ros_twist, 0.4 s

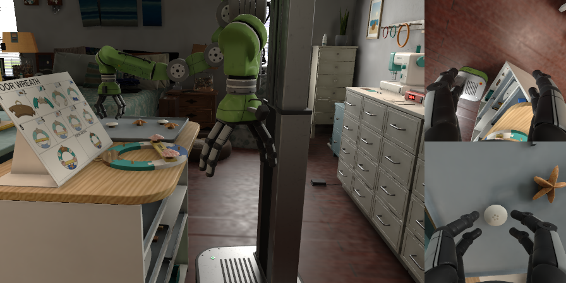R 594 -246 57, 0 1 -100, -97 26 0, 54, tips 18 -35 147, 18 35 146, -18 35 147, -18 -34 147. L 171 619 120, 0 0 -100, 95 33 0, 126, tips 18 74 147, 18 -74 147, -18 -74 147, -18 74 147. Base. Camera 297 1309 359, -10 -96 -26, -100 10 1

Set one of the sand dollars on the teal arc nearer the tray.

right_twist: {linear: {x: -0.001, y: 0.002, z: -0.072}, angular: {x: 0.00, y: 0.00, z: 0.00}}
right_gripper: {position: 0.049}
right_thumb: {thumb_x: 0.000, thumb_y: 0.010, thumb_z: 0.000}
right_index: {index_x: 0.000, index_y: -0.011, index_z: 0.000}
right_middle: {middle_x: 0.000, middle_y: -0.010, middle_z: 0.000}
right_ring: {ring_x: 0.000, ring_y: 0.010, ring_z: 0.000}
left_twist: {linear: {x: 0.000, y: 0.000, z: 0.000}, angular: {x: 0.00, y: 0.00, z: 0.00}}
left_gripper: {position: 0.126}
left_thumb: {thumb_x: 0.000, thumb_y: 0.000, thumb_z: 0.000}
left_index: {index_x: 0.000, index_y: 0.000, index_z: 0.000}
left_middle: {middle_x: 0.000, middle_y: 0.000, middle_z: 0.000}
left_ring: {ring_x: 0.000, ring_y: 0.000, ring_z: 0.000}
cmd_vel: {linear: {x: 0.000, y: 0.000}, angular: {z: 0.000}}
